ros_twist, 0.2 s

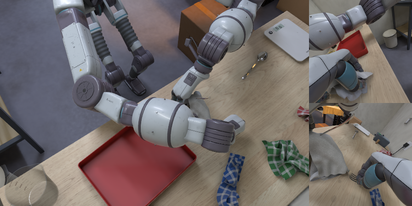R 902 -34 870, 0 1 -100, -4 100 1, 0, tips 20 50 153, 30 59 152, 7 55 149. L 696 -73 884, 0 0 -100, -26 97 0, 24, tips 22 -33 153, 30 -78 155, 6 -78 155. Base. Camera 1069 -467 1790, -41 29 -87, 58 82 0

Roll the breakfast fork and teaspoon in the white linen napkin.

right_twist: {linear: {x: 0.000, y: 0.000, z: 0.000}, angular: {x: 0.00, y: 0.00, z: 0.00}}
right_gripper: {position: 0.000}
right_thumb: {thumb_x: 0.000, thumb_y: 0.000, thumb_z: 0.000}
right_index: {index_x: 0.000, index_y: 0.000, index_z: 0.000}
right_middle: {middle_x: 0.000, middle_y: 0.000, middle_z: 0.000}
left_twist: {linear: {x: 0.000, y: 0.000, z: 0.000}, angular: {x: 0.00, y: 0.00, z: 0.00}}
left_gripper: {position: 0.015}
left_thumb: {thumb_x: 0.000, thumb_y: -0.017, thumb_z: 0.000}
left_index: {index_x: 0.000, index_y: 0.016, index_z: 0.000}
left_middle: {middle_x: 0.000, middle_y: 0.016, middle_z: 0.000}
cmd_vel: {linear: {x: 0.000, y: 0.000}, angular: {z: 0.00}}
